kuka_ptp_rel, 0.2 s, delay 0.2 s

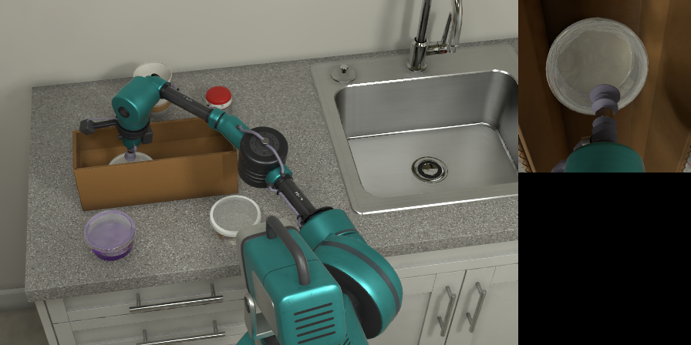R joints 127 26 -94 32 -87 87 -53, 647 -242 94, 20 -1 -98, 83 -52 18, 40. Torso joints 391. Camera -336 626 1427, 40 -55 -73, -81 -59 0

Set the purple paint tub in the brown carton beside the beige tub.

PTP_REL {A1 2.24, A2 -2.03, A3 0.44, A4 2.38, A5 0.77, A6 4.44, A7 4.50}
